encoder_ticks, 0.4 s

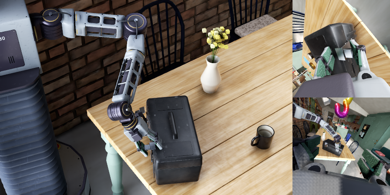R joints 27 23 -2 113 -73 82 -43, 506 -99 502, 1 100 -7, 100 0 3, 112. L joints 73 76 -92 108 46 -78 25, 549 516 170, 26 48 -84, -21 -82 -53, 59. Torso joints 407. Camera 1695 103 1621, -68 23 -69, 34 94 -2
2355,2304,2024,3339,1219,2984,1556,112,2877,2912,996,3272,2576,1159,2337,59,407

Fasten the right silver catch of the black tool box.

2356,2304,2023,3338,1218,2983,1557,112,2871,2907,993,3276,2559,1154,2351,54,407
